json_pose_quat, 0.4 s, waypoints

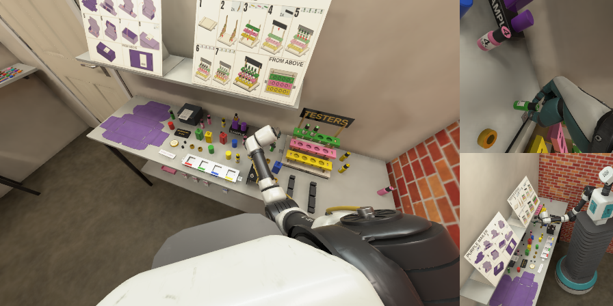R 505 -374 60, -14 -48 -87, 96 -27 0, 7, tips 15 29 125, 16 60 126, 6 43 74, -10 40 66, -22 40 59. Base. Head -14 55. Camera 62 -21 711, 55 -14 -82, -24 -97 0
{"arm": {"position": [0.505, -0.374, 0.060], "rotation": [0.154, 0.770, 0.584, -0.206], "gripper": 0.007, "thumb": [0.015, 0.029, 0.125], "index": [0.016, 0.060, 0.126], "middle": [0.006, 0.043, 0.074], "ring": [-0.010, 0.040, 0.066], "little": [-0.022, 0.040, 0.059]}, "base": [0.000, 0.000, 0.000], "head": [-0.245, 0.961]}

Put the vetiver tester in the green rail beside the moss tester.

{"arm": {"position": [0.505, -0.375, 0.074], "rotation": [0.155, 0.767, 0.588, -0.206], "gripper": 0.000, "thumb": [0.016, 0.040, 0.121], "index": [0.017, 0.051, 0.123], "middle": [0.006, 0.044, 0.069], "ring": [-0.010, 0.040, 0.061], "little": [-0.021, 0.040, 0.056]}}
